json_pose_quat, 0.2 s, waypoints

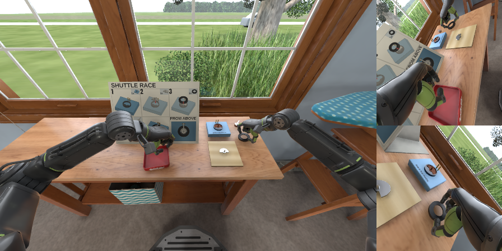R 543 -298 19, 0 0 -100, 91 43 0, 28, tips 16 19 106, 16 80 113, 6 45 63, -10 43 56, -22 41 51. L 421 95 81, 0 0 -100, -72 70 -1, 7, tips 18 -31 107, 18 -63 108, 6 -44 74, -10 -40 66, -21 -39 60. Base. Camera 105 -1 506, 74 0 -68, -1 -100 0
{"right": {"position": [0.543, -0.298, 0.019], "rotation": [0.002, 0.536, 0.844, 0.000], "gripper": 0.028, "thumb": [0.016, 0.019, 0.106], "index": [0.016, 0.080, 0.113], "middle": [0.006, 0.045, 0.063], "ring": [-0.010, 0.043, 0.056], "little": [-0.022, 0.041, 0.051]}, "left": {"position": [0.421, 0.095, 0.081], "rotation": [0.001, -0.388, 0.921, -0.003], "gripper": 0.007, "thumb": [0.018, -0.031, 0.107], "index": [0.018, -0.063, 0.108], "middle": [0.006, -0.044, 0.074], "ring": [-0.010, -0.040, 0.066], "little": [-0.021, -0.039, 0.060]}, "base": [0.000, 0.000, 0.000]}

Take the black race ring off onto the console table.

{"right": {"position": [0.543, -0.298, 0.009], "rotation": [0.003, 0.535, 0.845, -0.001], "gripper": 0.013, "thumb": [0.016, 0.025, 0.105], "index": [0.017, 0.071, 0.111], "ring": [-0.011, 0.043, 0.055], "little": [-0.021, 0.041, 0.051]}, "left": {"position": [0.421, 0.095, 0.082], "rotation": [0.002, -0.396, 0.918, -0.002], "gripper": 0.006, "middle": [0.006, -0.044, 0.075]}}
